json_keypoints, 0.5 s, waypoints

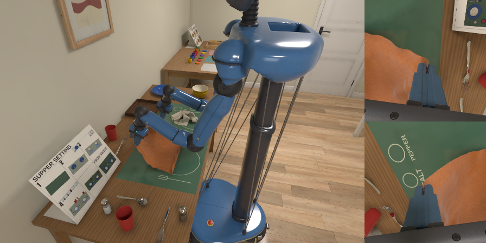R 499 -134 913, 25 -2 -97, -95 20 -25, 2. L 555 149 915, 24 -3 -97, 95 -20 24, 2. Base. Camera 53 1017 1719, 21 -80 -56, -97 -25 -1
{"right": {"points": [468.8, -132.4, 1029.6, 509.3, -136.6, 916.2, 488.4, -132.2, 910.7]}, "left": {"points": [525.8, 151.7, 1030.9, 565.4, 146.4, 917.3, 544.5, 150.8, 911.9]}, "base": [0.0, 0.0, 0.000]}

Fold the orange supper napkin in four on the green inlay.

{"right": {"points": [440.0, -133.6, 1091.2, 499.1, -143.1, 986.7, 481.9, -137.0, 978.4]}, "left": {"points": [533.3, 140.2, 1093.9, 591.1, 130.4, 988.7, 573.9, 136.6, 980.5]}, "base": [0.1, 0.0, 0.000]}
